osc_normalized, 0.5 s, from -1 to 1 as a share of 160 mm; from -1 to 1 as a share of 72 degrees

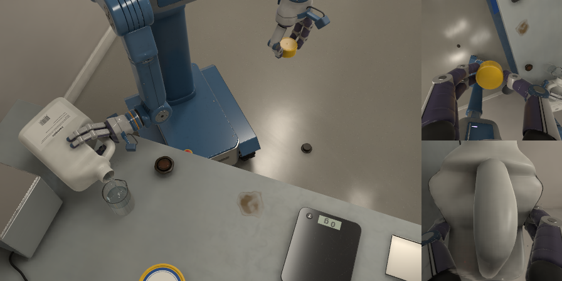R 492 -440 1027, 15 -99 -1, 9 0 100, 112, tips 0 -73 142, 12 58 148, -12 55 148. L 596 104 1264, 4 -8 -100, 31 -95 8, 37, tips 0 25 145, 12 -28 146, -12 -30 146. Camera 1166 -308 2036, -47 17 -87, 41 91 -5

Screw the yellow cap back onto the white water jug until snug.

[-0.001, -0.001, 0.018, 0.017, -0.064, -0.001, -0.54, 0.000, 0.007, -0.013, 0.000, -0.006, -0.005, 0.000, -0.008, -0.002, 0.000, 0.000, 0.000, 0.000, 0.000, 0.000, 0.64, 0.000, 0.000, 0.000, 0.000, 0.000, 0.000, 0.000, 0.000, 0.000]
